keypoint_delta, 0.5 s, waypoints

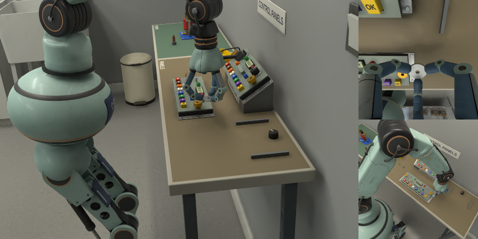R 48 481 1120, 0 100 -1, -42 -1 -91, 29, tips 0 -23 133, 19 11 132, -20 11 132. Base. Camera 542, -3 43 90, 100 7 0

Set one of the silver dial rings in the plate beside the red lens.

R487519572494500489505501516t500507496i492494495m508496495
